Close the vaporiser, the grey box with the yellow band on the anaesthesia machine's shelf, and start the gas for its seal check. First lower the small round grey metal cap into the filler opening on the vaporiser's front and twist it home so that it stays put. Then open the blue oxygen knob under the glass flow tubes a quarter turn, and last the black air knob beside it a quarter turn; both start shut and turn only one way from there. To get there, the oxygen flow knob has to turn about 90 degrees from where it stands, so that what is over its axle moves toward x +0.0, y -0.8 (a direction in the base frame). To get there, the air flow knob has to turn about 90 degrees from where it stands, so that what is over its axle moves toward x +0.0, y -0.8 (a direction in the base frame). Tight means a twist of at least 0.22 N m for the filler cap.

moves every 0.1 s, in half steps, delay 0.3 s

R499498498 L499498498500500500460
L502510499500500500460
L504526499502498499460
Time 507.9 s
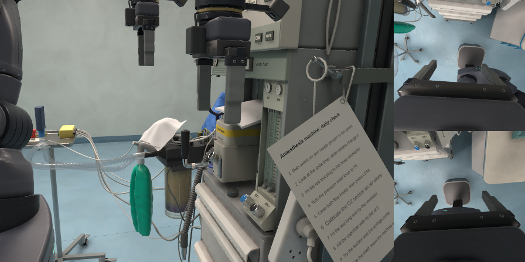C512 R507517360500600500528500404110e457453299 L469500431500600500528500404110e392452427

L515556503505494496500
L529584508507488492460
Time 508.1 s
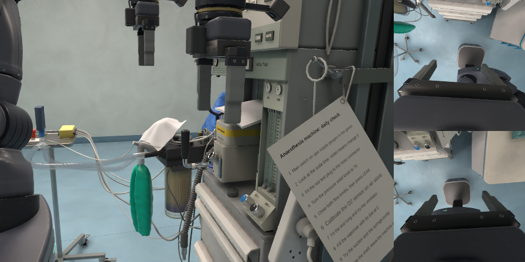C512 R507517360500600500528500404110e457453299 L469500431500600500528500404110e392452427

L544606511510482487460
L553610512515476483472
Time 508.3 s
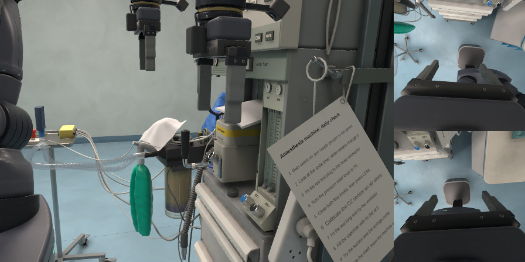C512 R507517360500600500528500404110e457453299 L470503431500600501529501404093e392452427

L558608513517474479500
L565608515517472477500
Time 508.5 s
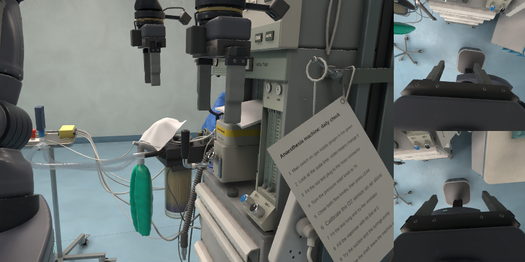C512 R507517360500600500528500404110e457453299 L474514432503600504534502406064e393452428

L569606517516470475500
L572598518515470473500
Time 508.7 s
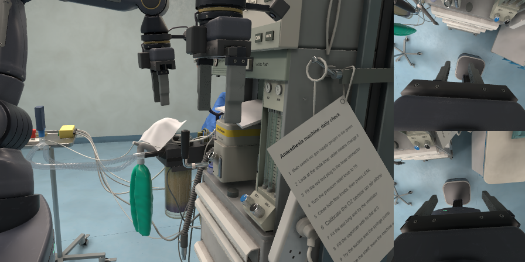C512 R507517360500600500528500404110e457453299 L480525434508599510543505410044e397452428

L578596518512472473500
L580596519512476473500
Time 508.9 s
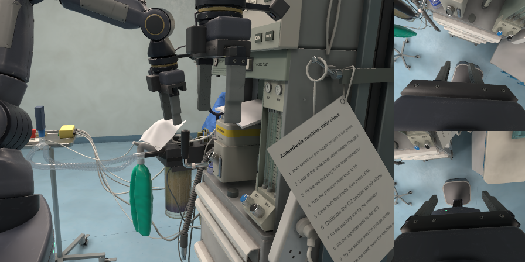C512 R507517360500600500528500404110e457453299 L487537436515597517552507415044e403452428

L584592521510480477500
L587590521507484482500
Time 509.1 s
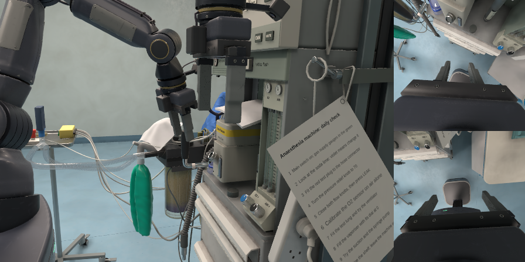C512 R507517360500600500528500404110e457453299 L494547438521595523561506421044e411453428

L584576521504490489500
L578564518502496493500
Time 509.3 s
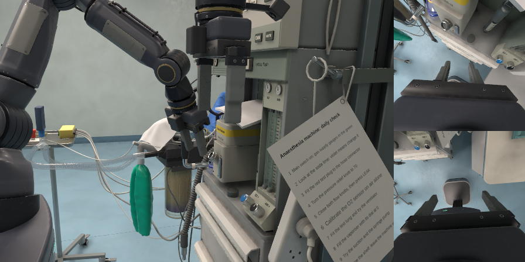C512 R507517360500600500528500404110e457453299 L503557440527592529568503427044e421456427

L559542515
L541524511
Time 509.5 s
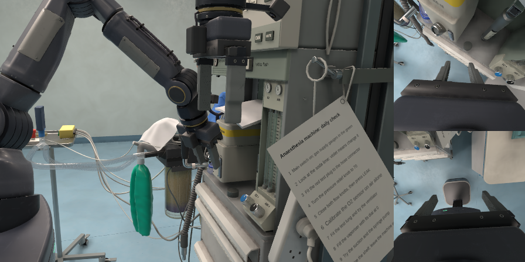C512 R507517360500600500528500404110e457453299 L512567442530590532572501430044e433460425

L522508506
hold
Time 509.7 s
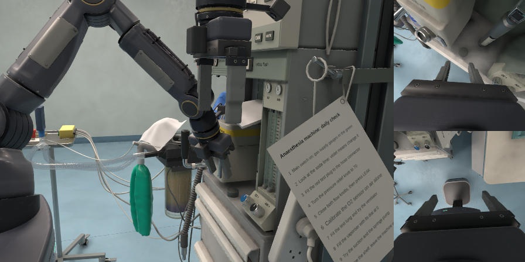C512 R507517360500600500528500404110e457453299 L519573444531589533572500431044e442465424

hold
hold
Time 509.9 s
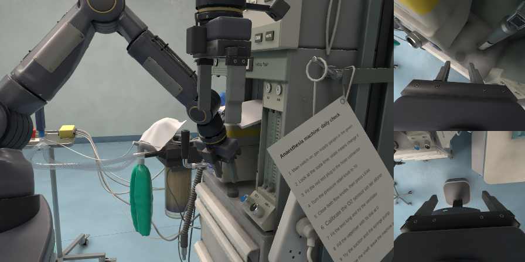C512 R507517360500600500528500404110e457453299 L523575445531589533573500431044e447468424

R497500500
hold
hold
